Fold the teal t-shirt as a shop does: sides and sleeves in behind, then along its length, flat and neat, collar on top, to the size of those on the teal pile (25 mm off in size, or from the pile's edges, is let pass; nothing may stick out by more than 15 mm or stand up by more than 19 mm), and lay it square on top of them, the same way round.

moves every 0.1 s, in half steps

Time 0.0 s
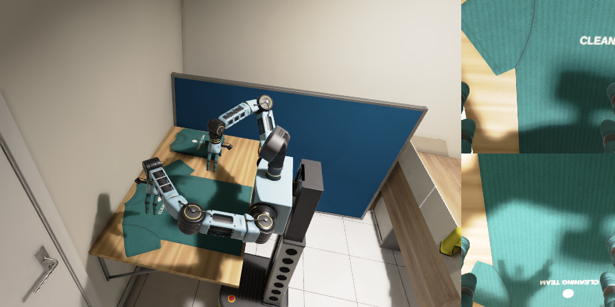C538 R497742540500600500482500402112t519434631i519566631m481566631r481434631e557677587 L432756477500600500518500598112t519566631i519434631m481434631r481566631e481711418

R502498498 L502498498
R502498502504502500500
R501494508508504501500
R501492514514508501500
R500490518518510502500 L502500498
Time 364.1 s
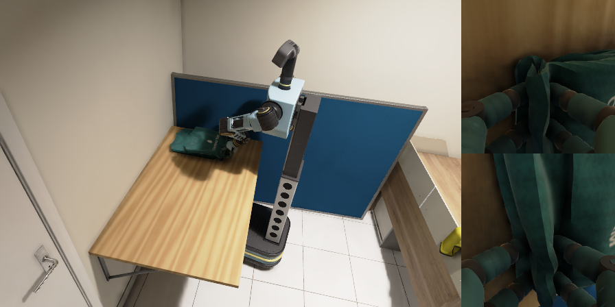C538 R517804681443581510420442514009t519490631i519515631m481515632r481492632e616738645 L511804634444582510419443514005t519512630i519490631m481490632r481511631e512710577

Rt500528483i500459473m500457470r500540468 Lt500471482m500542465
Rt500528481i500459469m500455466r500542464 Li500541467
hold
Ri500460470
R500500498
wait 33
R498492498500500498500 L498492498
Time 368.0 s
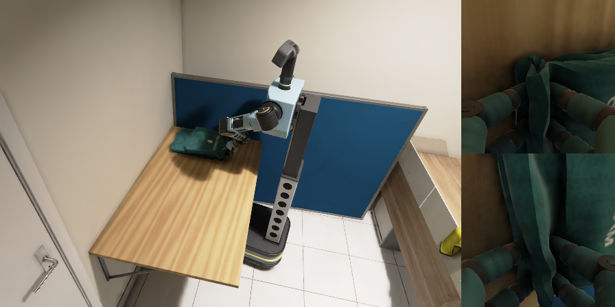C538 R517804681443581511420442514005t518491630i519513630m481514632r481493632e616738645 L511804634444582510419443514005t519512630i519490631m481490632r481511631e512710577

R498482498498502496500 L494482499498502498500
R496472500 L492472499
R494466499498500496500 L488466501
R492460499 L486462501500500498500
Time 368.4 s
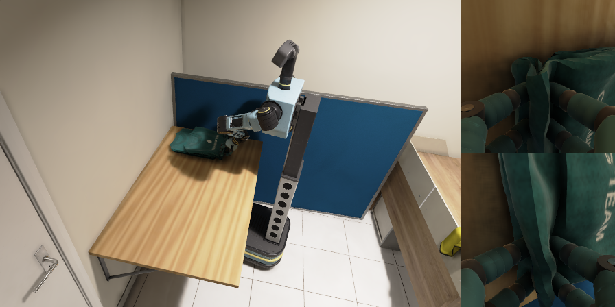C538 R516799681445583510418444515005t518491630i519513630m481514632r481493632e615738645 L509799634445583510419444516005t519512630i519490631m481490632r481511631e509707577

R490456499500500496500 L486458501500500498500
R488452501e485502493 L486454501500500496500
R486450501500500496500 L482450500
R484446501 L480446500498500496500
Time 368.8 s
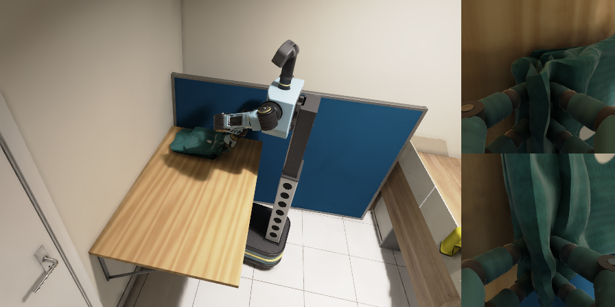C538 R514791681447584510417446515005t518491630i519513630m481514632r481493632e613739644 L506791634447584511418446516005t519512630i519490631m481490632r481511631e505702575

R484444501498500496500 L478444502
R482444502 L476442502498500498500
R480442502 L476442504500498498500r500458467
R474440502500500498500 L474440504500500498500e477456488
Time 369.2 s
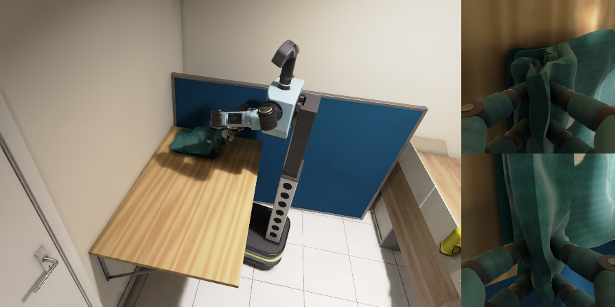C538 R511782682448585509417447515005t518491630i519513630m481514632r481493632e609739645 L502782635448585510416447516005t519512630i519490631m481490632r481511631e500696572

R470438503500500496500 L470440503500500498500
R465438505 L466438503498500498500
R463438505 L463438505
R461436505500500498500 L459438505498500498500
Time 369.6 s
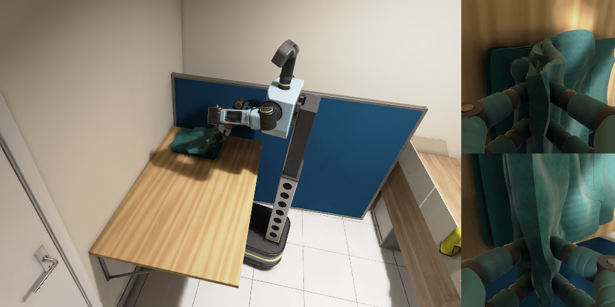C538 R504771683449586509416449515005t518491630i519513630m481514632r481493632e602740647 L496771636449586509416449516005t519511630i519490631m481490632r481511631e497689570

R459436505 L459438505500500498500
R459436505498500498500 L457438504
R459436505498500498500 L459436505500500498500
R461436505 L459436505
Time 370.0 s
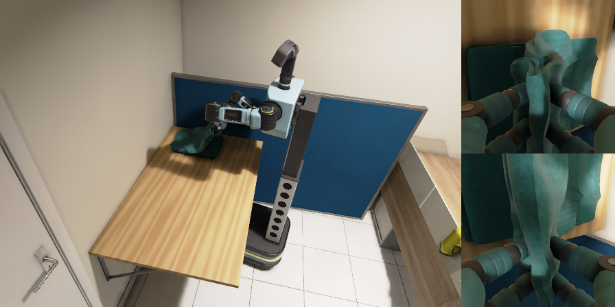C538 R497761684451587509415450516005t518491630i519513630m481514632r481493632e592740650 L489761637451586509415450516005t519511630i519490631m481490632r481511631e494682566

R463434505500500498500 L463436505
R465434505e437488513 L466436503
R468434503 L470434503
R470436503 L470436503e495460492
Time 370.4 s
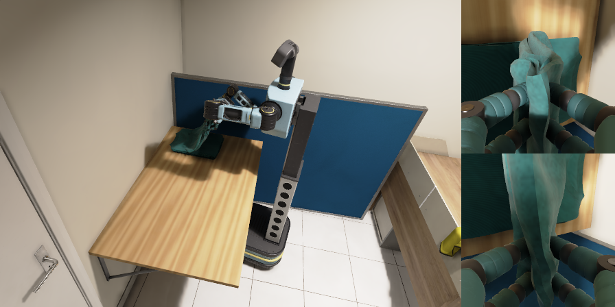C538 R491750685451587509414451515005t518491630i519513630m481514632r481493632e581738653 L482750638451587509415450516005t519511630i519490631m481490632r481511631e492676563

R472436502 L472436504
R476438502 L474438502
R476440502 L476440502
R478442502 L478442502
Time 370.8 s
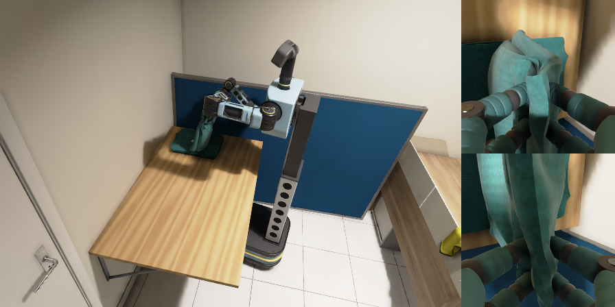C538 R486739685451587509414451516005t518491630i519513630m481514632r481493632e572736656 L478739638451587509415450516005t519511630i519490631m481490632r481511631e491670561

R480444502 L478444502
R482446500 L482448500
R482450500 L482450500
R484454501 L486454499
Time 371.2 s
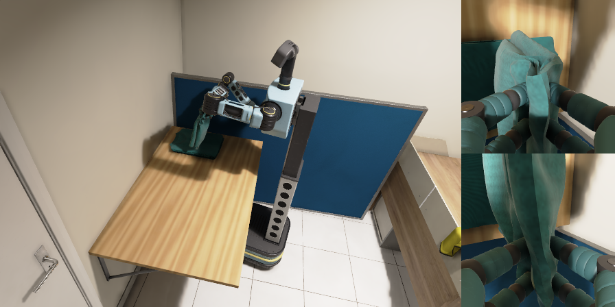C538 R482731686451587509414451516005t518491630i519513630m481514632r481493632e565732658 L474731639451587509415450516005t519511630i519490631m481490632r481511631e491666560

R486458501 L486458499
R490462499 L488464499
R492468499 L490470499
R496478500 L496480500
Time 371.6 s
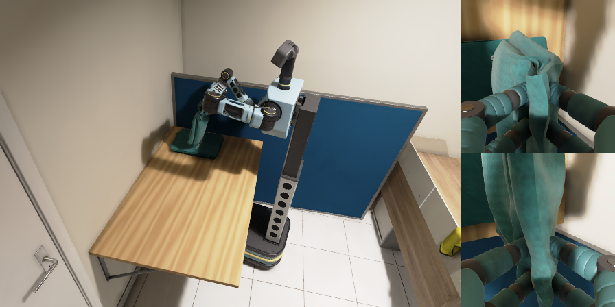C538 R480725686451587509415450516005t518491630i519513630m481514632r481493632e560729659 L472725639451587509415450516005t519511630i519490631m481490632r481511631e491664559

L500488500
hold
R502498498
L502498498
